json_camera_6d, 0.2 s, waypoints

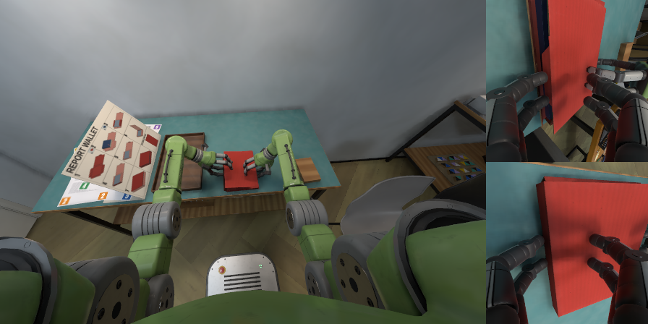R 49 51 830, -43 55 71, -89 -17 -41, 58, tips 19 -37 146, 18 37 146, -18 37 146, -18 -37 147. L -84 30 800, 70 35 62, 71 -46 -53, 50, tips 18 33 147, 18 -33 146, -18 -33 146, -18 32 147. Base. Head -5 55. Camera 740, 0 -57 -82
{"right": {"position": [0.049, 0.051, 0.830], "rotation": [0.103, 0.815, -0.570, -0.895, -0.174, -0.411], "gripper": 0.058, "thumb": [0.019, -0.037, 0.146], "index": [0.018, 0.037, 0.146], "middle": [-0.018, 0.037, 0.146], "ring": [-0.018, -0.037, 0.147]}, "left": {"position": [-0.084, 0.030, 0.800], "rotation": [-0.102, -0.813, 0.573, 0.706, -0.465, -0.534], "gripper": 0.050, "thumb": [0.018, 0.033, 0.147], "index": [0.018, -0.033, 0.146], "middle": [-0.018, -0.033, 0.146], "ring": [-0.018, 0.032, 0.147]}, "base": [0.000, 0.000, 0.000], "head": [-0.088, 0.959]}

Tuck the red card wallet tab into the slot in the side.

{"right": {"position": [0.047, 0.052, 0.831], "rotation": [0.104, 0.815, -0.569, -0.893, -0.176, -0.414], "gripper": 0.060, "thumb": [0.018, -0.039, 0.147], "index": [0.018, 0.037, 0.147], "middle": [-0.018, 0.037, 0.147], "ring": [-0.018, -0.037, 0.147]}, "left": {"position": [-0.077, 0.029, 0.800], "rotation": [-0.103, -0.814, 0.572, 0.705, -0.465, -0.535], "gripper": 0.050, "thumb": [0.018, 0.033, 0.147], "index": [0.018, -0.034, 0.146], "middle": [-0.018, -0.033, 0.146], "ring": [-0.018, 0.033, 0.147]}, "base": [0.000, 0.000, 0.000], "head": [-0.090, 0.959]}
